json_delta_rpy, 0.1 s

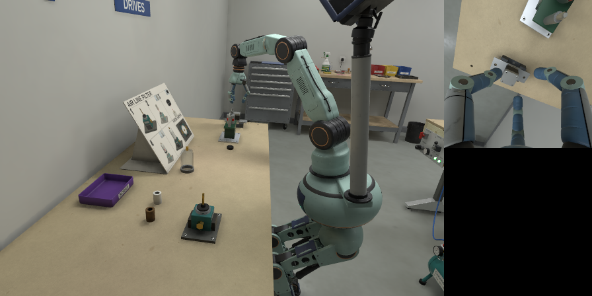R 376 -392 165, 1 0 -100, 100 -5 1, 59, tips 0 -37 147, 33 19 147, -32 19 146. Base. Camera 258 1101 497, 11 -92 -38, -99 -14 4

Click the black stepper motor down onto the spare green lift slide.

{"arm": {"position": {"x": -0.5, "y": -9.3, "z": -6.7}, "rotation": {"roll": 0.1, "pitch": 0.0, "yaw": -4.2}}}
